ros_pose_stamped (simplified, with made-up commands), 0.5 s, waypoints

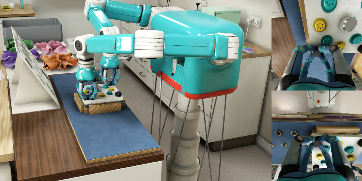R 364 -82 81, 0 0 -100, 74 67 0, 17, tips 0 -15 121, 15 0 122, 0 15 121, -15 0 121. L 499 38 84, -1 0 -100, -79 -62 1, 17, tips 0 15 121, 15 0 122, 0 -15 121, -15 0 121. Base. Camera 847 1300 656, -37 -84 -39, -92 39 3
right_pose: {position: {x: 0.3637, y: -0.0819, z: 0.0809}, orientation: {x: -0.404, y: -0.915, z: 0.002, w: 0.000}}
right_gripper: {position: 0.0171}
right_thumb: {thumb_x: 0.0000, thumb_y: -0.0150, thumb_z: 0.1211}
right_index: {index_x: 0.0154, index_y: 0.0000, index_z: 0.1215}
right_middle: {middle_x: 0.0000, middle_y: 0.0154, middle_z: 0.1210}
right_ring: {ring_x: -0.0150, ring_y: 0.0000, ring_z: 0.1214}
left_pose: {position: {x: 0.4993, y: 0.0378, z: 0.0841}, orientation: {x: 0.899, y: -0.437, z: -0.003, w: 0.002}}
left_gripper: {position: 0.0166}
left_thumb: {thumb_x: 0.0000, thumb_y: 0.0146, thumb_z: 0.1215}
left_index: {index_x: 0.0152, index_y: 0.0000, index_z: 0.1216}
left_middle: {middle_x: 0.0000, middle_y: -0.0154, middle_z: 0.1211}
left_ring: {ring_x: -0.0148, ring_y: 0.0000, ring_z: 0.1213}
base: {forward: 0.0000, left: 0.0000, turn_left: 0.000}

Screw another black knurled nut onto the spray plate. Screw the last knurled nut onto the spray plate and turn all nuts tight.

right_pose: {position: {x: 0.3637, y: -0.0819, z: 0.0807}, orientation: {x: -0.343, y: -0.939, z: 0.002, w: 0.000}}
right_gripper: {position: 0.0016}
right_thumb: {thumb_x: 0.0000, thumb_y: 0.0110, thumb_z: 0.1012}
right_index: {index_x: -0.0223, index_y: 0.0000, index_z: 0.0886}
right_middle: {middle_x: 0.0000, middle_y: -0.0218, middle_z: 0.0892}
right_ring: {ring_x: 0.0221, ring_y: 0.0000, ring_z: 0.0883}
left_pose: {position: {x: 0.4988, y: 0.0374, z: 0.0846}, orientation: {x: 0.924, y: -0.382, z: -0.003, w: 0.003}}
left_gripper: {position: 0.0029}
left_thumb: {thumb_x: 0.0000, thumb_y: -0.0087, thumb_z: 0.1053}
left_index: {index_x: -0.0178, index_y: 0.0000, index_z: 0.0956}
left_middle: {middle_x: 0.0010, middle_y: 0.0171, middle_z: 0.0953}
left_ring: {ring_x: 0.0172, ring_y: 0.0000, ring_z: 0.0962}
base: {forward: -0.0003, left: 0.0000, turn_left: 0.000}
